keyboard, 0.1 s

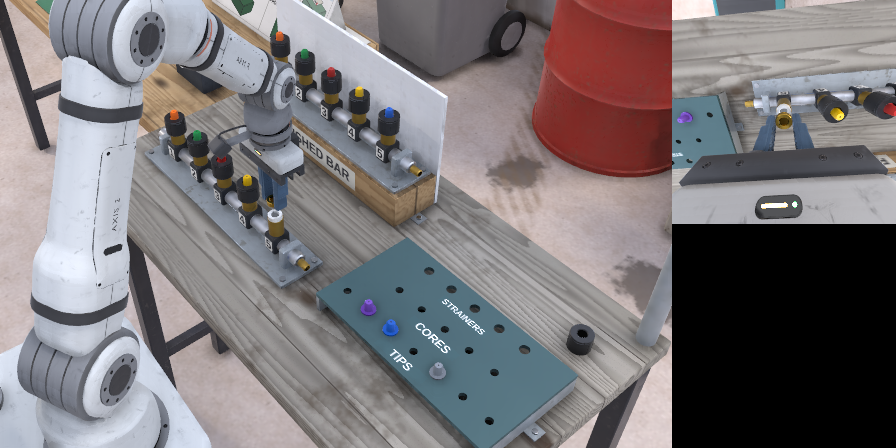R -107 912 1000, -1 100 0, -63 0 77, 23. Base. Camera 1048, 0 70 72, 100 1 0

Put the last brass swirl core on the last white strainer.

> f7 x23
